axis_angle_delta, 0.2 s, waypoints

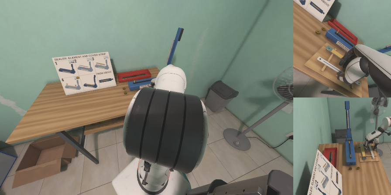R 380 -345 45, 1 -1 -100, 91 -42 1, 28, tips 21 42 176, 30 91 178, 6 91 177, -13 49 91, -27 50 83. Base. Camera 1 99 566, 54 -49 -68, -68 -73 0

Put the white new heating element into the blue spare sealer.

position: -0.1 -0.2 -0.4; rotation: -0.49 -0.52 -0.70 0.7; gripper: 2.8; thumb: 0.0 0.1 0.0; index: -0.1 0.0 0.0; middle: 0.0 0.1 0.0; ring: 0.0 0.0 -0.1; little: 0.1 0.1 0.0
base: 0.0 0.0 0.0
